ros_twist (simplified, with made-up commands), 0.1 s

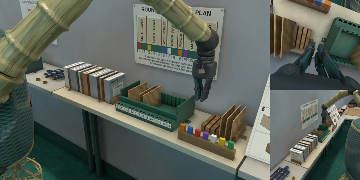R 864 -167 135, 0 1 -100, -51 86 1, 10. Base. Camera 294 -976 585, 30 87 -40, 94 -34 -3

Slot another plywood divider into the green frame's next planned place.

twist: {linear: {x: 0.135, y: -0.193, z: -0.001}, angular: {x: 0.00, y: 0.00, z: 0.00}}
gripper: {position: 0.010}
cmd_vel: {linear: {x: 0.000, y: 0.000}, angular: {z: 0.00}}
